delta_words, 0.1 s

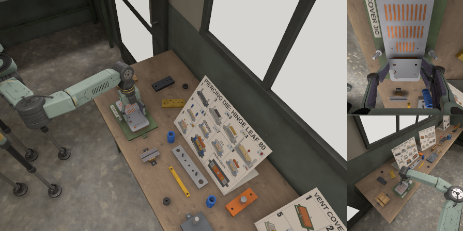R -164 1011 709, 10 98 -18, 86 0 51, 75. Base. Camera 1892, 2 82 57, 100 -3 0

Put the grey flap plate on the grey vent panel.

R down 6 close 9
